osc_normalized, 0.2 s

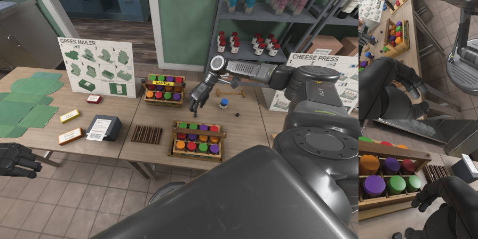R 395 -314 923, 0 5 -100, -21 98 5, 34, tips 15 22 125, 24 71 126, 7 71 125, -10 40 66, -22 39 59. L 334 319 1047, 0 0 -100, 33 94 0, 10, tips 15 -34 125, 24 -60 125, 6 -59 125, -10 -40 66, -21 -39 59. Base. Head -27 56. Camera 55 -32 1460, 50 -25 -83, -45 -89 0

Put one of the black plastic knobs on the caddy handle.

[0.088, -0.042, -0.172, -0.011, 0.020, -0.267, 0.30, 0.000, 0.000, 0.000, 0.000, 0.000, 0.000, 0.000, 0.000, 0.000, 0.000, 0.000, 0.000, 0.000, 0.000, 0.000, 0.000, 0.000, 0.000, 0.000, 0.000, 0.000, 0.78, 0.000, 0.000, 0.000, 0.000, 0.000, 0.000, 0.000, 0.000, 0.000, 0.000, 0.000, 0.000, 0.000, 0.000, 0.000, 0.000, 0.000, 0.000, 0.000, 0.000]
